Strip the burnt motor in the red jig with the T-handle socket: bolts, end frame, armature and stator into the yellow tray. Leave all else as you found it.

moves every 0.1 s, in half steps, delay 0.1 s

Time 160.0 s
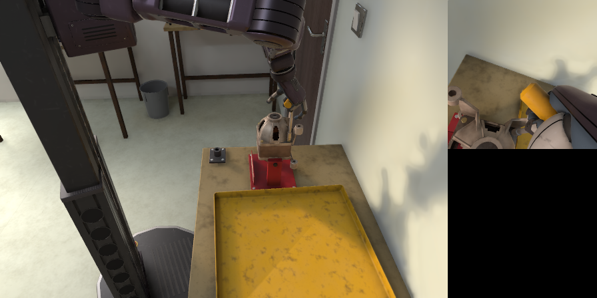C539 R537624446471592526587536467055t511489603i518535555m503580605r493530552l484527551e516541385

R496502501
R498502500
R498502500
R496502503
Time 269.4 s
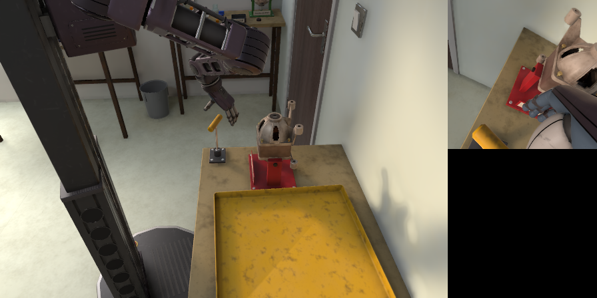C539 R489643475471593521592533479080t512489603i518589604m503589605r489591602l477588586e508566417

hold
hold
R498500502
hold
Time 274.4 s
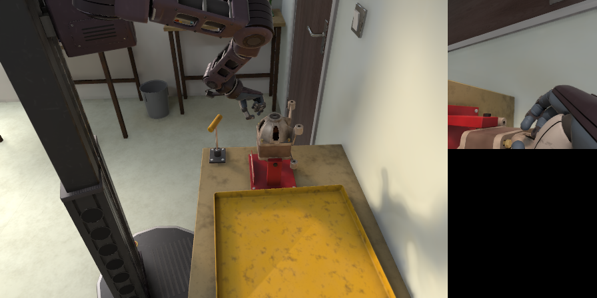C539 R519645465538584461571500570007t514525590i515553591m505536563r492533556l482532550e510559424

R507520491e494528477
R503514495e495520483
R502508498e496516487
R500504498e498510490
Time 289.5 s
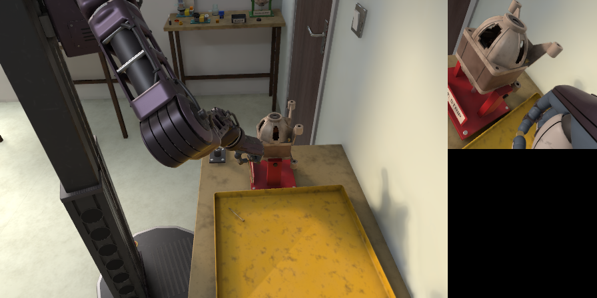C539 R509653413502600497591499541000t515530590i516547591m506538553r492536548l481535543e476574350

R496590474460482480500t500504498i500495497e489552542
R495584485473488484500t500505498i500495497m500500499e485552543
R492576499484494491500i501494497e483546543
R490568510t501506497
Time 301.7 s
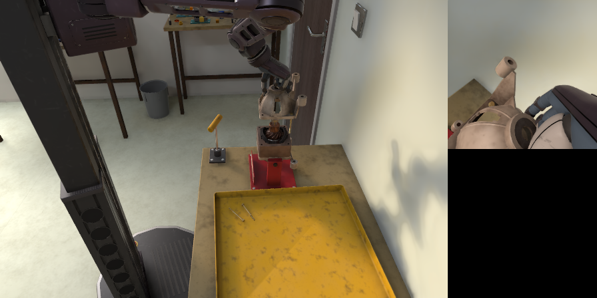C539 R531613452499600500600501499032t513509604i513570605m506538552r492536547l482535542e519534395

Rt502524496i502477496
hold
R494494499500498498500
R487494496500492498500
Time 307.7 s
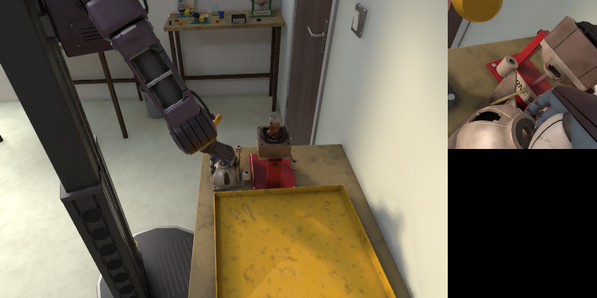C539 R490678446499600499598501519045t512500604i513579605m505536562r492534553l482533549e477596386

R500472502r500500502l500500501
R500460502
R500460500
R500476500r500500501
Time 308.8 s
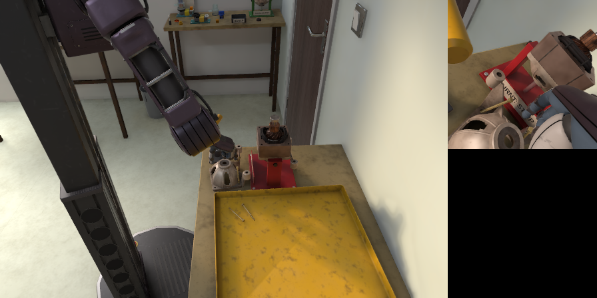C539 R490670446499600499598501519045t512500604i513579605m505536562r492534556l482533550e479594382

hold
hold
R505500505503510506500t500510500i499490500
R512498508506520511500t500512500i499487500
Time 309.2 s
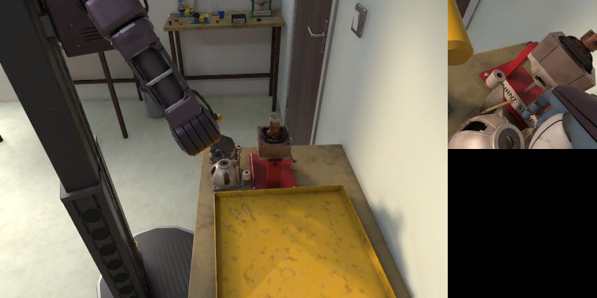C539 R491670446499600499598502519045t512500604i513579605m505536562r492534556l482533550e479594383

R520496511511530516500t500511500i500488500e509496505
R524494512516538520500t500509500i500488500e509496505
R526494512515540518500t500509500i500488500e505498503
R524496508515536516500t500509500i500492500e502500502
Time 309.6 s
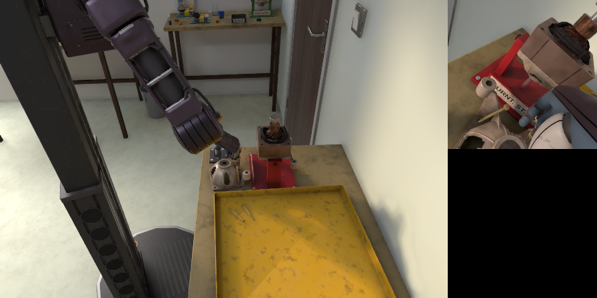C539 R495669449487599510599514496023t512514605i512562605m505536562r492534556l482533550e480594384

R522498508515534514500t500509500i500494500
R521496506516534511500t501502499i501495499
R521496506516532511500t501506498i502489497m500500498r500500498l501501498
R521498506516532509500t500501500i500498500m500501500r499500500l501500500
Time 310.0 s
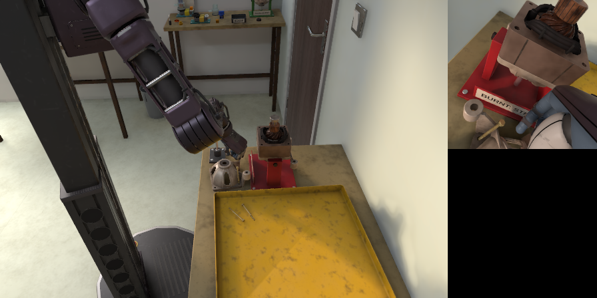C539 R500668451482595526593525473010t513522604i513553605m505536562r492534556l482533550e480594383

R517504507516534509500t500505499i500497499m500500499r500500499l501500500
R512512508516534509500t500508498i500495498m500500498r500500498l500500498
R506522511515528506500t500499500i500502500m500500501r500500501l500500501
R500532512511522504500t500501500i500500501m500500501r500500501l500500501e489512516
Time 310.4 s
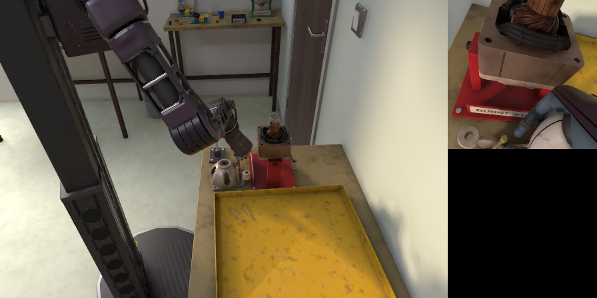C539 R504669453483589541582536455000t513529603i514547603m506537560r492534554l482533548e477596385

R496532511507514503500t500497502i499504502m500500502e491510518
R496526511t500504500i500498500m500500499r500500499l500500499e493508517
R497518507t499498501i499504501m500500501r500500501l500500501
R499510504t500498501r500500501
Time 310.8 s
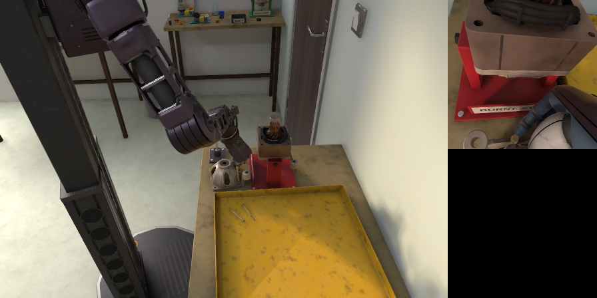C539 R503676455485587547577540450002t513528604i513549605m506537561r492534555l482533549e475598388

R498504502l500500501
Rt500499500
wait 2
Rt500505500i501494500
hold
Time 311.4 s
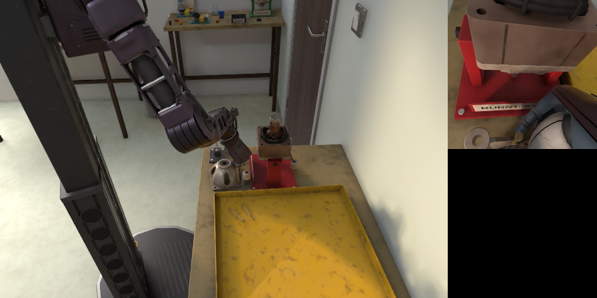C539 R503677455485587546577540450007t513525604i513553606m506537563r492534556l482533551e475598389

Rt500505500i501494500
Rt500505500i501494500
Rt500504500i501494499
Rt500502500i500497499
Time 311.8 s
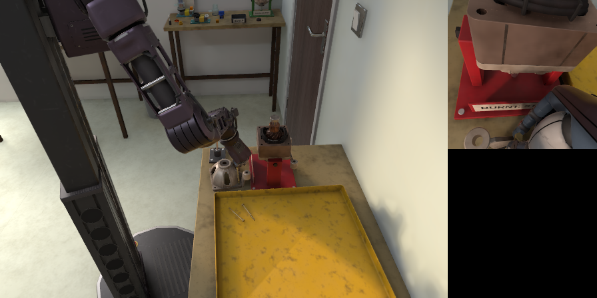C539 R503677455485587546577540450000t513531605i514546606m506537563r492534556l482533551e475598389

Rt501505498i501494498m500500499r500500499l500500499
Rt501510496i501490496m500500497r500500497l501500498
Rt501512495i502487495
Rm500500497l501500498
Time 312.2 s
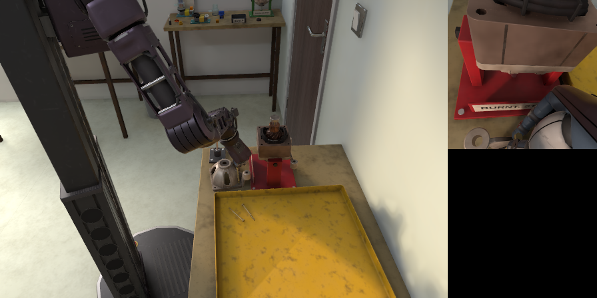C539 R503677455485587546577540450000t512532604i514545606m506537561r492534554l482533549e475598389

Rt502511496m500500497r500500498l501500498
Rr500500498
Rm500500497r500500498l500500498
hold
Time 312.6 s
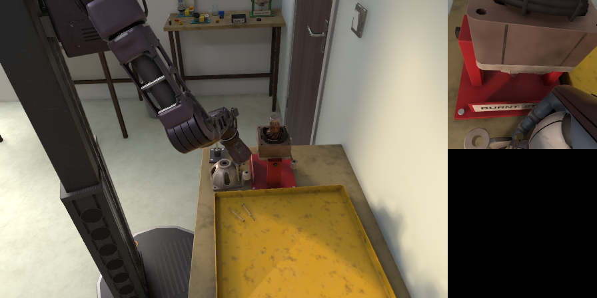C539 R503677455485587546577540450000t512532604i514544605m506537558r492533552l483533547e475598389

R500496500t503511496m500500497r500500498l500500498
R502492500
R504482497500498500500m500500498r500500498l500501498
R505468495498494498500
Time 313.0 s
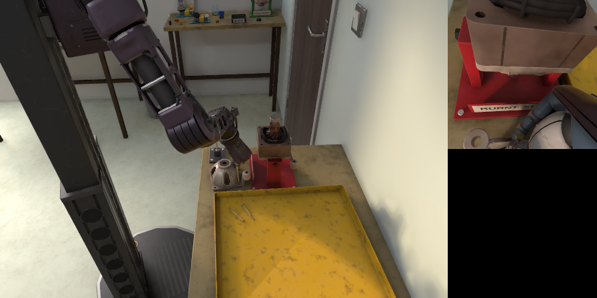C539 R503675455485587546577540450000t512532604i514544605m506537554r492533550l482533545e476598387

R507454495495486497500
R508440497491476495500m500501499r500501499l500501499
R506434501489468496500e537470477
R504432501489466496500e539468479
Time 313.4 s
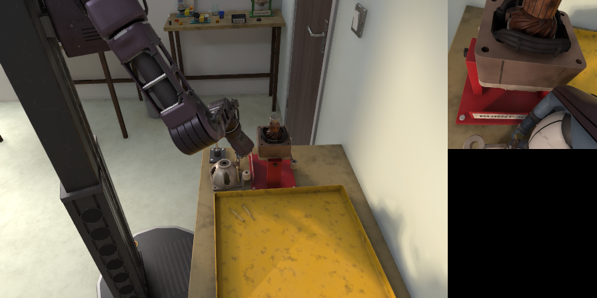C539 R505665453482590540584535459000t512532604i514544605m506537553r492534548l482534543e481593382

R504440499491470495500e531472482
R502456500493478495500r499501499e522480486
R500474500495488497500
hold
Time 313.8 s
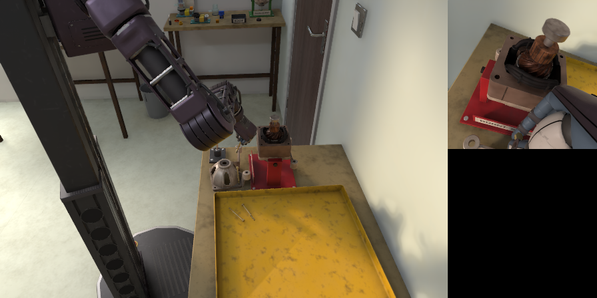C539 R506654453478593531592530474000t512532604i514544605m506538553r492535547l482535543e486589380

R498498502500498500500
hold
hold
R500502490498494498500
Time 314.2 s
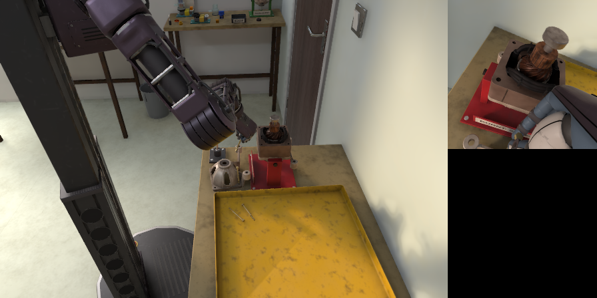C539 R506653453478593530592530476000t512532604i514544605m506538553r491535547l482535543e486589380

R500502476495484495500
R500504451490468490500
R498506431487454486500
R500508415485446482500
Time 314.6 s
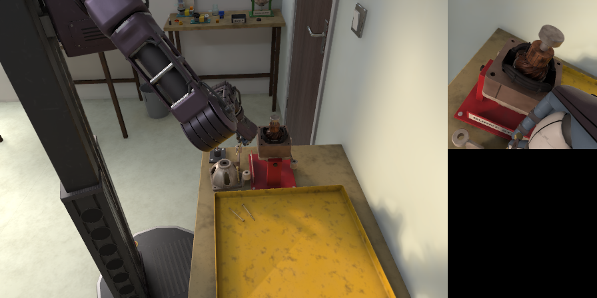C539 R506654445479595521597524490000t512532604i514544605m506538553r491535547l482535543e487584371

R500510409480442479500e501452433
R509516409474444476500e501458447
R522522417465450474500e500472467
R534532425456456469500e500490490
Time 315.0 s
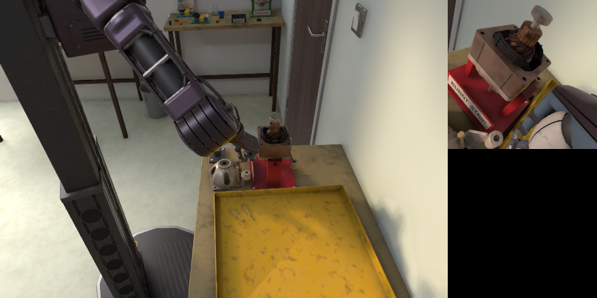C539 R508657425491600498596510528000t512532604i514544605m506538553r491535547l482535543e486576360

R539540434451462466500e499506508
R534548451460472470500
R523554468472482476500
R508560488483490487500
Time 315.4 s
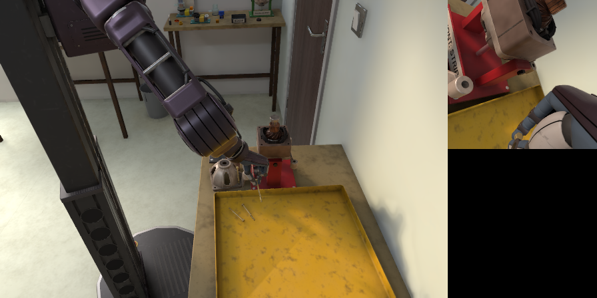C539 R516666411517594469587501550000t512532604i514544605m506538553r491535547l482535543e485580363

R497560507493498493500
R489554518
R486548523
R487540520
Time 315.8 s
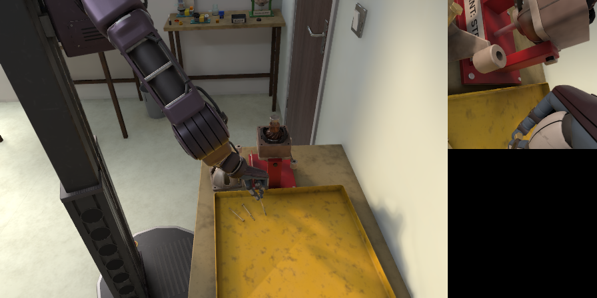C539 R516678412522591464585500552000t512532604i514544605m506538553r491535547l482535543e482588372

R491532518t504511496r500501499e495520531
R492528514
R493524509
R495518507
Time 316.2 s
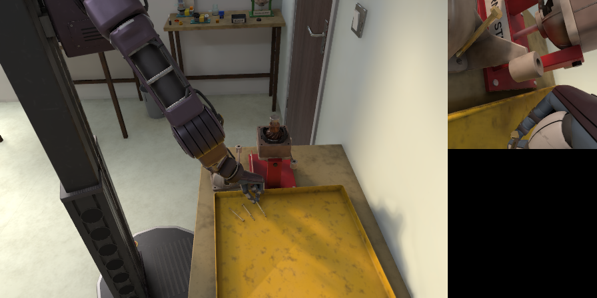C539 R514686415522591464586500552000t514532604i514544605m506538553r491536547l482535543e480592378

R497510505
hold
hold
hold
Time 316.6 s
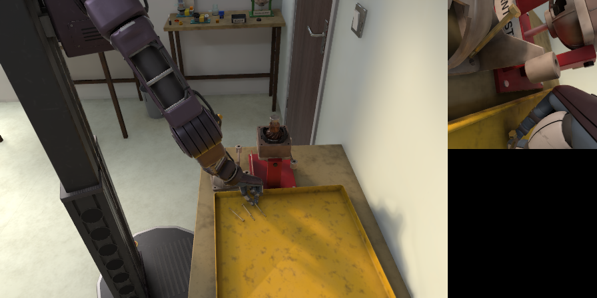C539 R513688415522591464586500552000t514532604i514544605m506538553r491536547l482535543e480593379

Rt501511496
hold
hold
hold
Rt501506498i501494498
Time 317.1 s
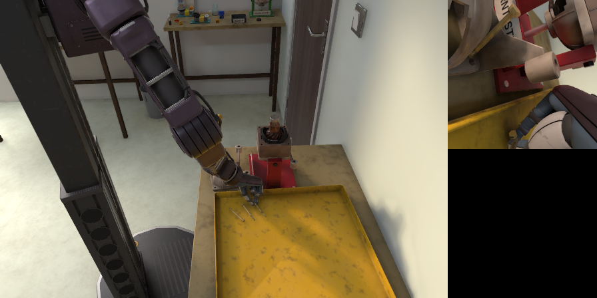C539 R513687415522591464586500552000t513532604i514544605m506538553r491536547l482535543e480593379

Rt501500500i500499500
Rt500498500i500502500
Rt500496500i500504499
Rt500492500i499509499m500499502r500500501l500500501
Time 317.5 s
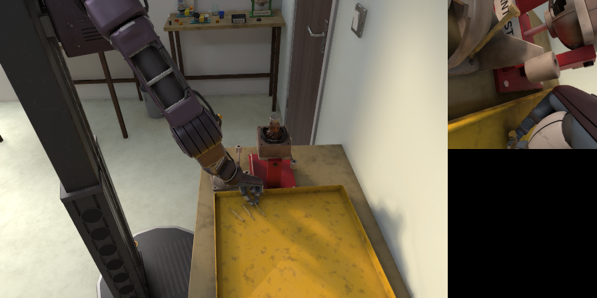C539 R513688415522591464586500552000t513530604i514546605m506538553r491536547l482535543e480593379

Rm500499504r500498505l501498502
Rt499497500r500499504l500499504
Rm500500506r500498504l500499503
Rr500500504
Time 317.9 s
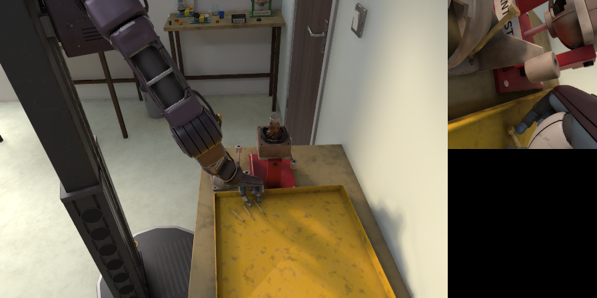C539 R513688415522591464586500552008t513525604i513555605m506537558r491534551l482533546e480593379

Rm500500504r500500504l500500501
Ri500499500l501500501
Rm499500502l501500501
Rl500500501
R498494502500498502500t500502500i500498500l500500502
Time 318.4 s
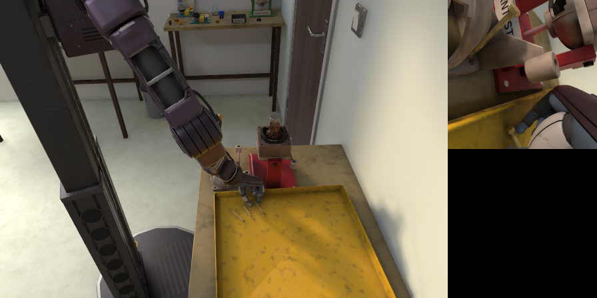C539 R513688415522591464586500552008t513525604i513554605m505536562r492534555l482533548e480593379

R497484505t501507498i501494498m500500498r500500499l500500501
R496466511505498503500t500501500i500498500m501500500r500499500l501500501
R493448515507496507500t500498501i500502501m500500501r500500501
R492434522510494510500m500500501r500500501l500500501
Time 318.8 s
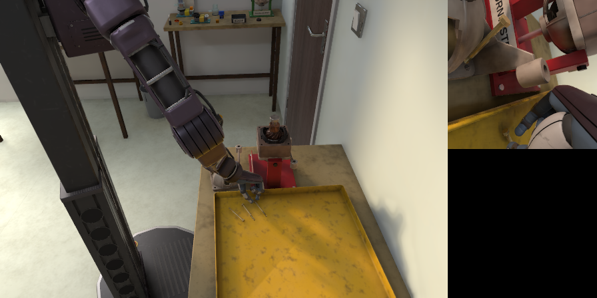C539 R513682417520592467585500553003t513528604i513551605m505536562r492534555l482533549e482589373

R489426528512494512500e530456460
R484430539515492518500
R479446552518488523500
R475464565521486527500
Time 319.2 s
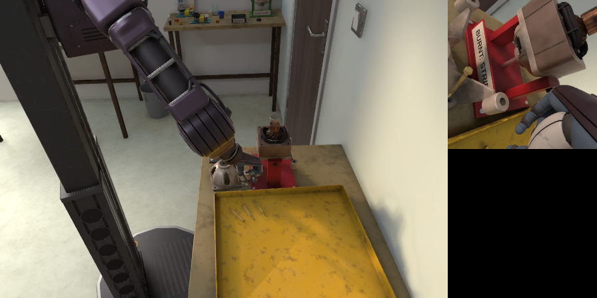C539 R510668424511597477581504558007t513525605i513554606m505536562r492534556l482533550e487581367

R472480574524486530500
R473498570524488532500
R477516557521490529500
R486530537516492524500
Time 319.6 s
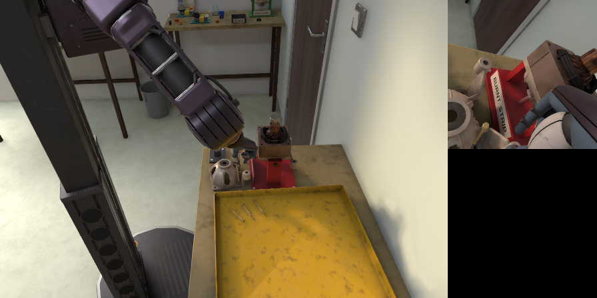C539 R503665439491599494573511567007t513525605i513554606m505536562r492534556l482533550e491580371

R493538515509494515500
R496538503505496507500e501510518
R496532499
R500520498
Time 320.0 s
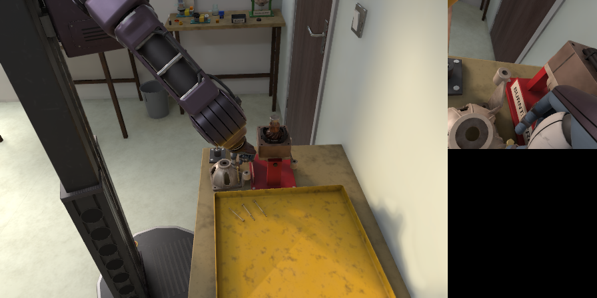C539 R502673442481598500569513571007t513525605i513554606m505536562r492534556l482533550e491583375

R500512500
R498506500
hold
hold
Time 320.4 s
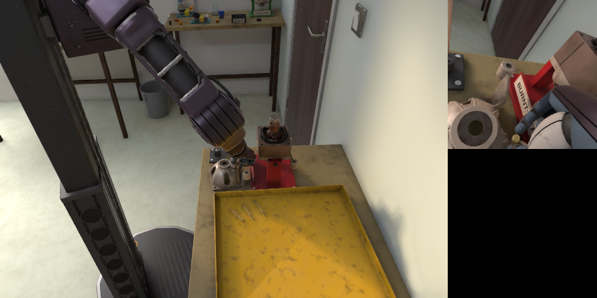C539 R502675442482598500569513571007t513525605i513554606m505536562r492534556l482533550e490584376

hold
Rt500506500i500494500
hold
Rt500506500i501493500
Rt500506500i501493500
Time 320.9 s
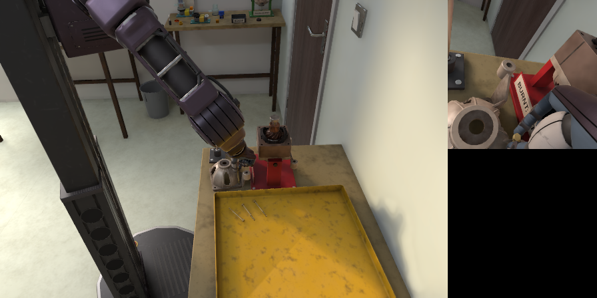C539 R502675442482598500569513571000t513530605i513548606m505536562r492534556l482533550e490584376

Rt500506499i501494499
Rt500504498
Rt501509496i501491496m500500498r500500498l501500499
Rt502513495i502487494m500500497l501500498
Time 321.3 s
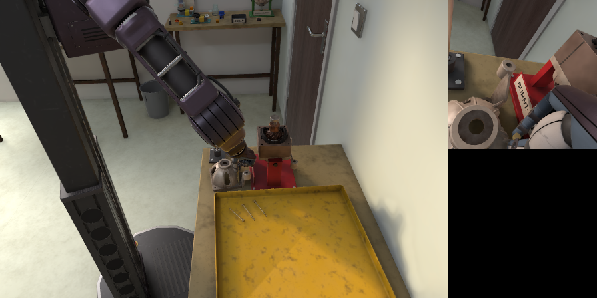C539 R502675442482598500569513571000t512532604i514545606m505536562r492534555l482533550e490584376

Rr500500497
Ri502489496m500500497l500500498
Rr500500498l500500498
Rm500500497r500500498
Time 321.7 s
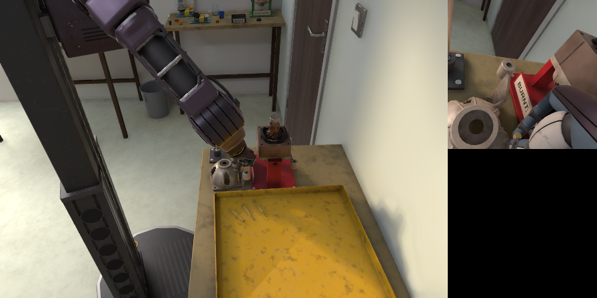C539 R502675442482598500569513571000t512533604i514545605m505537558r492534552l482533547e490584376

R498496502r500500498l500500498
R499492504
R499484504m500500498r500500498l500501498
R497472507
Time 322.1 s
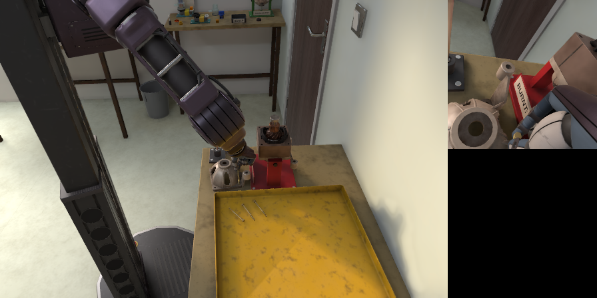C539 R502674442482598500569513571000t512533604i514545605m505537556r492534550l482534545e491583375

R497458507500502498500m500500498r500501498l500501498
R497442507
R497434507499502496500
R497434507499502496500m500501499r500501499l500501499
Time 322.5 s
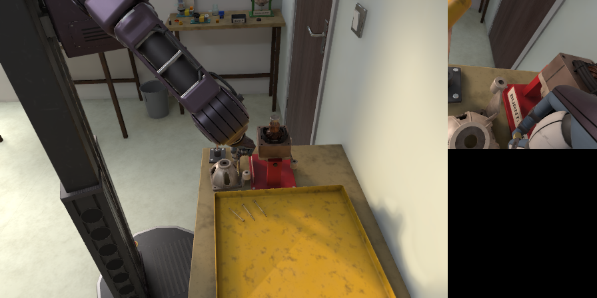C539 R501662443483599500571512570000t512533604i514545605m505537554r492534548l482534543e493578371

R497442507501502496500e511474484
R497460505
R498476502500500498500
Rt503511496m500500499r500501499
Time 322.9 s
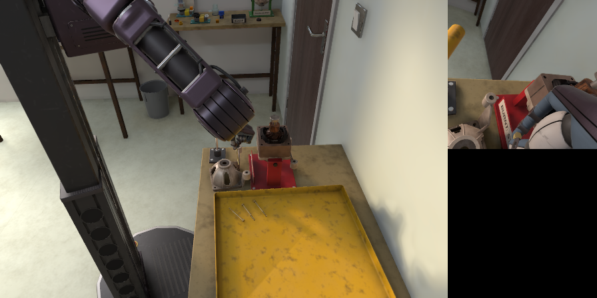C539 R501653444486599500572510569000t512533604i514545605m505538553r492535548l482535543e494574368

hold
hold
hold
hold
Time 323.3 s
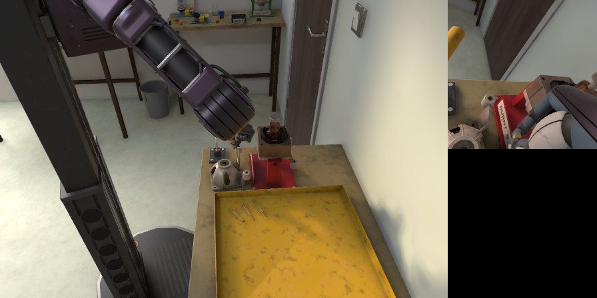C539 R501653444486599500571510569000t513533604i514545605m505538552r492536547l482535542e494574368

R498500502
hold
R498500502
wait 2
R500502490500504498500
R504504475499506496500
R510506452499510492500
